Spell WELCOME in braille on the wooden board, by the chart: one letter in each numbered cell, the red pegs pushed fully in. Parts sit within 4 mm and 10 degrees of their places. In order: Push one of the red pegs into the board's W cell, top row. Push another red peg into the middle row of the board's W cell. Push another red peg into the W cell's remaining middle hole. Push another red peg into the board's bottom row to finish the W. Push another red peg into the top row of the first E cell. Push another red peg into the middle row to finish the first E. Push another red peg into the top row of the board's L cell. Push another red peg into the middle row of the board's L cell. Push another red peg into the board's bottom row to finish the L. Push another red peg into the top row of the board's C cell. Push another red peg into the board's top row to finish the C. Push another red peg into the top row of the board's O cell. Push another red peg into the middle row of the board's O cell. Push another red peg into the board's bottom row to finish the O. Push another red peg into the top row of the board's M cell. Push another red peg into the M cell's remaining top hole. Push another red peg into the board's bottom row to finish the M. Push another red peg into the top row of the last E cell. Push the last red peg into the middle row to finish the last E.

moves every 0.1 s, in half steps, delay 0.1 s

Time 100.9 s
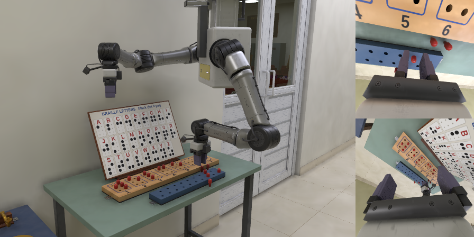C513 R429551573500600500484500599094e454518650 L529638596499600500572500569026e585587540

L525514480
L512516492
L501512499
hold
hold
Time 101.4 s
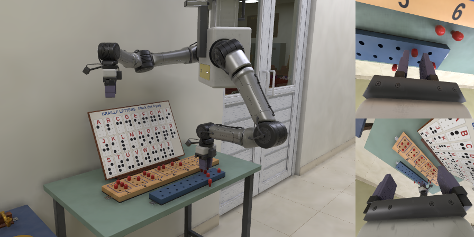C513 R429551573500600500484500599094e454518650 L534641592500600500572500569026e590582534

hold
L500514500
L500528500
L500530500
L500520500
L500510500
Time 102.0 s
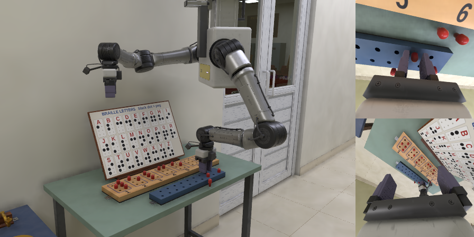C513 R429551573500600500484500599094e454518650 L534645593500600500572500569026e590582535

hold
hold
L500500500500500500474
hold
hold
hold
